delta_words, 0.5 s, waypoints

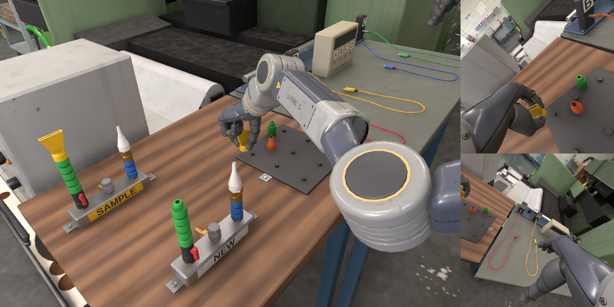R 469 209 690, 0 100 0, -56 0 83, 96, tips 15 -12 123, 21 106 124, 4 106 125, -13 107 122, -28 104 102. L 10 436 629, 0 100 0, 67 0 -74, 14, tips 15 -30 124, 25 -59 125, 6 -60 125, -10 -41 59, -21 -41 54. Base. Camera 1369, -3 60 80, 100 5 0

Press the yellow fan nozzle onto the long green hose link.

R near 1 tipaway 0 L left 30 up 70 near 80 tipaway 0 close 14t503476491i497512495m500512495r499499497l499499497 B500500500
